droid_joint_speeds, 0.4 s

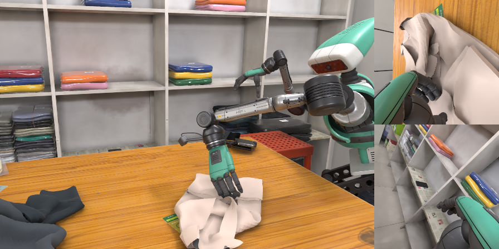R joints 80 33 -29 122 37 -112 42, 561 -153 204, 21 -1 -98, 98 1 20, 96, tips 15 -12 123, 21 106 124, 4 106 125, -13 107 122, -28 104 102. L joints -13 116 9 81 100 -97 88, 420 556 27, -40 -37 -84, 22 -93 30, 32, tips 15 -23 124, 21 -70 125, 4 -70 125, -13 -71 121, -27 -73 109. Torso joints 108. Camera 172 1434 484, 39 -88 -27, -91 -41 1

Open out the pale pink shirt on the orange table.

[0.00, 0.00, 0.00, 0.00, 0.00, 0.00, 0.00, 0.00, 0.000, 0.000, 0.000, 0.000, 0.000, 0.000, 0.000, 0.000, 0.000, 0.000, 0.000, 0.000, 0.000, 0.000, 0.000, 0.00, 0.00, 0.01, 0.03, 0.01, 0.00, 0.03, 0.67, 0.000, 0.000, 0.000, 0.000, 0.000, 0.000, 0.000, 0.000, 0.000, 0.000, 0.000, 0.000, 0.000, 0.000, 0.000, 0.000]
